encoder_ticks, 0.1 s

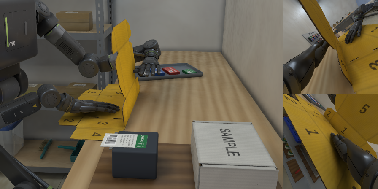R joints 7 24 -33 119 27 -50 -5, 395 -31 774, 25 24 -94, 66 66 35, 30, tips 56 104 74, 27 143 97, 4 154 101, -18 144 98, -40 123 85. L joints 40 17 6 70 79 -98 -72, 535 194 874, 9 -50 -86, -17 85 -50, 30, tips 57 -103 75, 27 -144 97, 4 -153 102, -17 -145 97, -40 -123 85. Torso joints 271. Base. Camera 890 -1153 1302, -25 91 -32, 96 27 1
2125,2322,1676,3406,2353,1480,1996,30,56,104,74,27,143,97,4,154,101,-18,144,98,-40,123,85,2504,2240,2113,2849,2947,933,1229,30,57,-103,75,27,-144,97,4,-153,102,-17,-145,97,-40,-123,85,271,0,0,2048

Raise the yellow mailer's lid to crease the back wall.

2130,2319,1672,3398,2350,1452,2003,15,56,104,74,27,139,101,2,147,109,-17,139,103,-40,123,85,2582,2277,2106,2684,2938,934,1139,31,57,-103,75,27,-143,97,4,-153,101,-17,-144,97,-40,-123,85,271,0,0,2048
